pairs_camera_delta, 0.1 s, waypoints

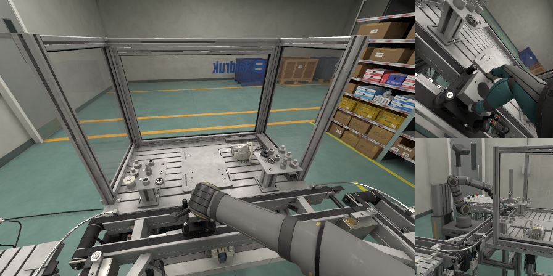R -33 243 534, 0 85 53, -15 -52 84, 58, tips 12 5 105, 17 75 105, 3 76 105. Base. Camera 571, 0 -85 -53

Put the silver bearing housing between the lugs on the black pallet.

position x=-2 y=+7 z=+4 grip=-15 thumb thumb_x=+1 thumb_y=+29 thumb_z=-4 index index_x=+0 index_y=-19 index_z=-1 middle middle_x=+0 middle_y=-11 middle_z=-1 | base forward=+1 left=+0 turn_left=+0.0
